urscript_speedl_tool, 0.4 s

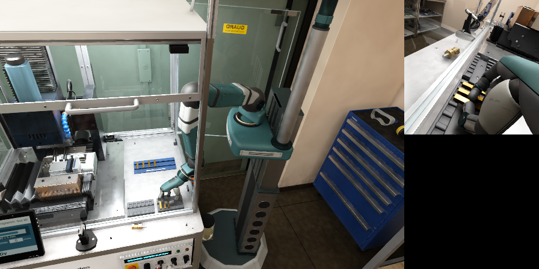R -89 983 725, -8 91 -41, -96 -17 -20, 0, tips 18 35 106, 19 54 107, 7 44 63. Base. Camera 1958, 4 62 79, 100 -7 0

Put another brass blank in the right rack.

speedl(in_tool([0.004, 0.005, -0.022, -0.01, -0.03, 0.00]), a=5)
rq_move(247)
set_thumb([0.000, -0.028, 0.011])
set_index([-0.005, 0.024, 0.009])
set_middle([0.000, -0.002, 0.000])
set_base([0.000, 0.000, 0.000])
